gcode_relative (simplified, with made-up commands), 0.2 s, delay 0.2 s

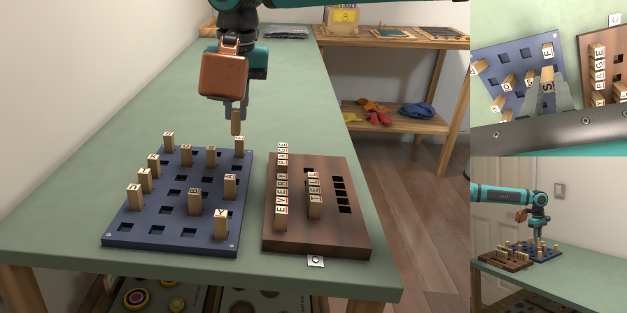R 834 292 107, 0 0 -100, -65 -76 0, 17. Camera 299 655 371, 72 -49 -49, -56 -83 1

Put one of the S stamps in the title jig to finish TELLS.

G91 G1 X-46.6 Y-18.6 Z0.3 A0.0 B0.0 C0.0 S0.0
